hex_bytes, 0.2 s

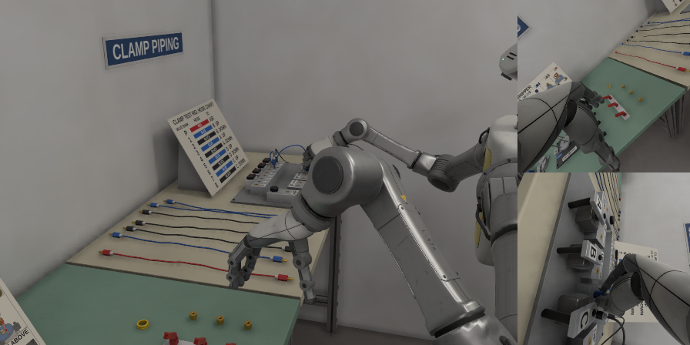R 178 551 1709, -40 69 60, -84 -2 -54, 0, tips 17 41 134, 17 63 135, 7 48 68, -11 47 60. L 24 418 678, 0 100 0, 89 0 -45, 104, tips 9 10 133, 25 -112 135, 7 -113 135, -11 -113 131. Base. Camera 1469, 0 32 95, 100 1 0

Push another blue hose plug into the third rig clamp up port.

7DF7FE7DE800800800FFF8008008008008008008008008008008008008058007FD800800800000800800800800800800800800800800800800800800800
